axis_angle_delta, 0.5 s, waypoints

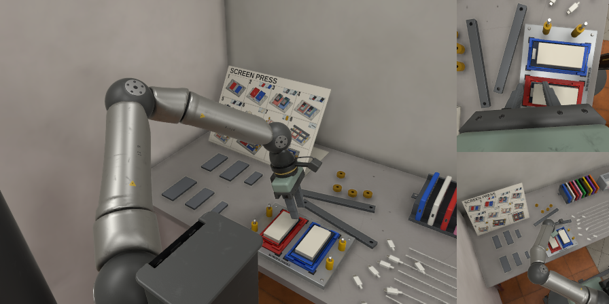R 29 -514 67, -29 -6 -96, -19 98 0, 40. Camera -318 177 757, 54 -64 -55, -79 -62 -5

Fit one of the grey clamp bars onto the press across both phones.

position: -6.4 -7.4 -1.7; rotation: 0.00 -0.62 -0.79 26.5
